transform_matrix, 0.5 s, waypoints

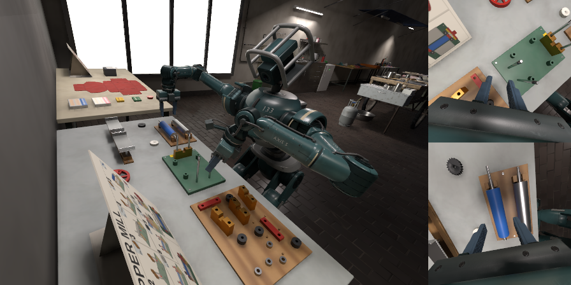R 389 -362 121, 0 -1 -100, -100 0 0, 58. L 447 143 128, 27 -33 -90, -77 -64 1, 33. Base. Camera 790 593 522, -53 -70 -48, -82 56 11
right matrix: -0.001 -1.000 0.002 0.389 -1.000 0.001 -0.008 -0.362 0.008 -0.002 -1.000 0.121; gripper: 0.058
left matrix: 0.581 -0.768 0.269 0.447 -0.691 -0.641 -0.335 0.143 0.429 0.009 -0.903 0.128; gripper: 0.033
base: 0.000 0.000 0.000

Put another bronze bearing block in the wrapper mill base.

right matrix: -0.001 -1.000 0.002 0.388 -1.000 0.001 -0.009 -0.363 0.009 -0.002 -1.000 0.121
left matrix: 0.076 -0.996 0.042 0.483 -0.849 -0.087 -0.521 0.316 0.523 0.004 -0.852 0.068
